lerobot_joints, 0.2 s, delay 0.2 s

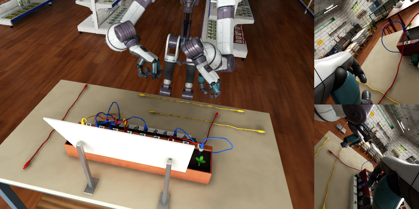R joints 46 28 -23 105 63 -74 -39, 717 -97 231, 33 13 -94, 31 92 24, 13, tips 24 35 133, 26 81 135, 9 54 93. L joints 38 12 -27 108 -28 -115 55, 674 206 160, 4 21 -98, -62 -76 -19, 10, tips 24 -37 133, 26 -79 135, 8 -55 93. Torso joints 552. Base. Camera 1589 101 861, -74 -13 -66, -21 98 4
{"right_j1.pos": 45.9, "right_j2.pos": 28.3, "right_j3.pos": -23.0, "right_j4.pos": 104.9, "right_j5.pos": 62.6, "right_j6.pos": -73.8, "right_j7.pos": -38.7, "right_grip.pos": 11, "right_thumb_x.pos": 24.4, "right_thumb_y.pos": 34.7, "right_thumb_z.pos": 132.9, "right_index_x.pos": 25.9, "right_index_y.pos": 81.0, "right_index_z.pos": 135.1, "right_middle_x.pos": 8.8, "right_middle_y.pos": 54.4, "right_middle_z.pos": 92.6, "left_j1.pos": 38.2, "left_j2.pos": 12.0, "left_j3.pos": -26.6, "left_j4.pos": 108.5, "left_j5.pos": -28.2, "left_j6.pos": -115.2, "left_j7.pos": 55.4, "left_grip.pos": 8, "left_thumb_x.pos": 24.1, "left_thumb_y.pos": -37.0, "left_thumb_z.pos": 133.1, "left_index_x.pos": 26.3, "left_index_y.pos": -79.4, "left_index_z.pos": 135.4, "left_middle_x.pos": 8.4, "left_middle_y.pos": -54.6, "left_middle_z.pos": 92.9, "t1.pos": 552.4, "forward.pos": 0.0, "left.pos": 0.0, "turn_left.pos": 0.0}

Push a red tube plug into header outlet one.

{"right_j1.pos": 45.8, "right_j2.pos": 30.1, "right_j3.pos": -25.8, "right_j4.pos": 110.0, "right_j5.pos": 58.4, "right_j6.pos": -73.0, "right_j7.pos": -43.9, "right_grip.pos": 10, "right_thumb_x.pos": 24.5, "right_thumb_y.pos": 34.8, "right_thumb_z.pos": 132.9, "right_index_x.pos": 25.9, "right_index_y.pos": 80.9, "right_index_z.pos": 135.2, "right_middle_x.pos": 8.8, "right_middle_y.pos": 54.8, "right_middle_z.pos": 91.9, "left_j1.pos": 30.2, "left_j2.pos": 3.2, "left_j3.pos": -13.4, "left_j4.pos": 110.4, "left_j5.pos": -39.9, "left_j6.pos": -115.5, "left_j7.pos": 56.9, "left_grip.pos": 8, "left_thumb_x.pos": 23.8, "left_thumb_y.pos": -36.6, "left_thumb_z.pos": 133.1, "left_index_x.pos": 26.7, "left_index_y.pos": -79.8, "left_index_z.pos": 135.1, "left_middle_x.pos": 8.4, "left_middle_y.pos": -54.4, "left_middle_z.pos": 92.6, "t1.pos": 552.4, "forward.pos": 0.0, "left.pos": 0.0, "turn_left.pos": 0.0}
